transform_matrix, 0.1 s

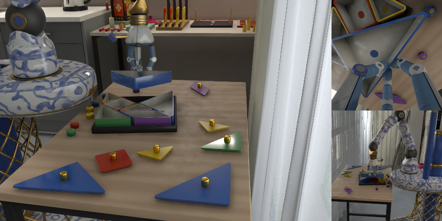R 381 86 103, 1 -14 -99, -9 99 -14, 6, tips 0 -5 145, 11 9 147, -11 9 147. Base. Camera 679 -902 409, -20 90 -40, 98 20 -3
matrix: -0.996 -0.086 0.011 0.381 -0.087 0.986 -0.143 0.086 0.002 -0.143 -0.990 0.103; gripper: 0.006; thumb: 0.000 -0.005 0.145; index: 0.011 0.009 0.147; middle: -0.011 0.009 0.147
base: 0.000 0.000 0.000

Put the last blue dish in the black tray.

matrix: -0.986 -0.166 0.021 0.379 -0.167 0.975 -0.146 0.081 0.004 -0.148 -0.989 0.101; gripper: 0.002; thumb: 0.000 0.014 0.132; index: 0.002 -0.006 0.140; middle: -0.002 -0.006 0.140
